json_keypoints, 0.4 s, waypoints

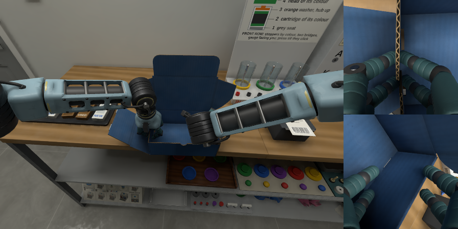R 538 -108 903, 66 -28 -70, 55 -45 70, 55, tips 18 -35 131, 19 36 131, -19 35 131, -19 -46 131. L 522 110 872, 21 0 -98, -1 -100 0, 0, tips 19 3 130, 19 -9 130, -19 -6 129, -19 7 130. Base. Camera 132 8 1350, 72 5 -70, 7 -100 0
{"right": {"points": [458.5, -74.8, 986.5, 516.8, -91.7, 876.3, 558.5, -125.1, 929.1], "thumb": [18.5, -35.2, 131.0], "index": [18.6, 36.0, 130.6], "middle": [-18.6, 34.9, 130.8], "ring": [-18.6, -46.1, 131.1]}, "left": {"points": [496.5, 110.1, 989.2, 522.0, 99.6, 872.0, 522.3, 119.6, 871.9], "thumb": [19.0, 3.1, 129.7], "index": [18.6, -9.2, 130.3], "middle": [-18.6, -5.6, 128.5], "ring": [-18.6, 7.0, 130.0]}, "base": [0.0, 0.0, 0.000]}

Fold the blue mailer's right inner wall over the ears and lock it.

{"right": {"points": [460.1, -78.6, 986.6, 518.7, -99.8, 879.9, 553.9, -124.8, 920.8], "thumb": [18.5, -30.2, 131.0], "index": [18.6, 31.0, 131.0], "middle": [-18.6, 29.9, 130.8], "ring": [-18.6, -29.8, 131.0]}, "left": {"points": [499.7, 110.9, 985.6, 524.6, 100.8, 868.3, 524.8, 121.0, 868.3], "thumb": [18.1, -19.0, 115.6], "index": [18.6, 25.0, 106.8], "middle": [-18.6, 22.5, 109.3], "ring": [-18.6, -24.0, 108.0]}}
